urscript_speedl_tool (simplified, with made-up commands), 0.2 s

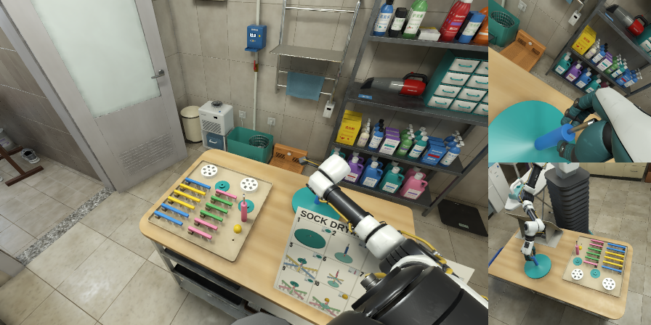R 315 652 576, 0 100 1, 49 -1 87, 18, tips 15 30 124, 24 64 125, 6 63 125, -10 43 56, -22 42 51. Base. Head -30 42. Camera 790, 0 67 74, 100 0 0

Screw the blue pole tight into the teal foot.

speedl(in_tool([0.002, -0.002, 0.004, 0.03, 0.00, -0.40]), a=5)
rq_move(207)
set_thumb([-0.013, -0.050, 0.010])
set_index([0.001, 0.031, 0.005])
set_middle([0.000, 0.020, 0.005])
set_ring([0.000, 0.000, 0.000])
set_little([0.000, 0.000, 0.000])
set_base([0.000, 0.000, 0.00])
set_head([0.00, 0.00])
